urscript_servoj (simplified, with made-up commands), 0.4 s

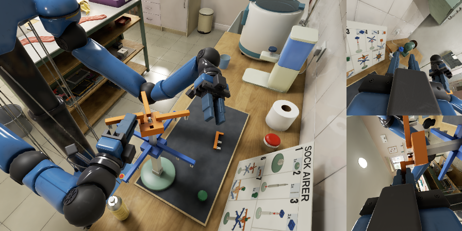R joints -18 57 65 96 -103 33, 545 159 1428, -53 84 -4, 1 -3 -100, 13. L joints 30 48 91 73 -86 -9, 698 323 1440, 70 -69 -14, -56 -67 49, 28. Torso joints 806. Base. Camera 861 23 1832, -47 44 -76, 68 73 0
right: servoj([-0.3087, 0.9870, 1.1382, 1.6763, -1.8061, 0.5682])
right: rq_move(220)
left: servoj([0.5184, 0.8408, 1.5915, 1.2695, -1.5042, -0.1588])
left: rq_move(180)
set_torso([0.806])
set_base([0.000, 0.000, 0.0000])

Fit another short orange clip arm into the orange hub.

right: servoj([-0.3089, 0.9594, 1.1250, 1.6791, -1.8021, 0.5213])
right: rq_move(255)
left: servoj([0.5190, 0.8413, 1.5891, 1.2703, -1.5039, -0.1605])
set_base([0.000, 0.000, -0.0001])
